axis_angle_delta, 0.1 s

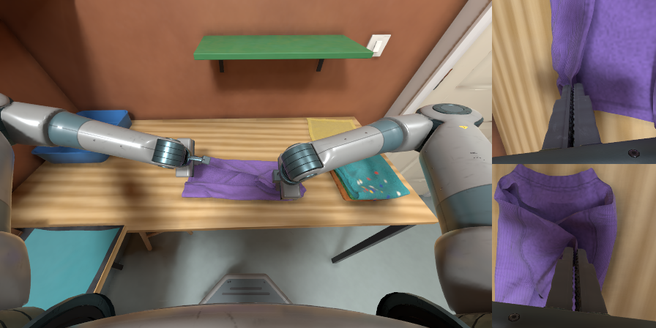R 469 -124 38, 36 -1 -93, -93 1 -36, 4. L 599 204 32, 60 0 -80, -80 0 -60, 2. Base. Head 0 49. Camera 134 0 552, 66 0 -75, 0 -100 0

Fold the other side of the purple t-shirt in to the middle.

right position: 0.0 0.0 0.0; gripper: 0.6
left position: -1.1 0.1 0.3; rotation: 0.00 1.00 0.00 3.1; gripper: 0.0
head: -0.1 0.0
